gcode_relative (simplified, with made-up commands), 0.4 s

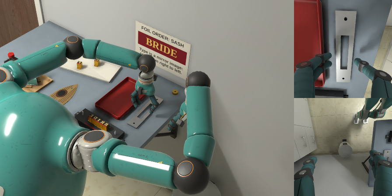R 351 -396 220, 0 0 -100, 0 100 0, 126, tips 0 -75 146, 12 74 147, -12 74 147. L 513 -83 37, -2 0 -100, 3 -100 0, 55, tips 0 37 145, 12 -36 147, -12 -36 146. Base. Camera -447 -784 1207, 59 42 -68, 60 -80 3

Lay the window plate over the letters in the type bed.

T2 G91 G1 X7.8 Y-2.3 Z-12.4 A-0.3 B-0.4 C1.0 S55.8
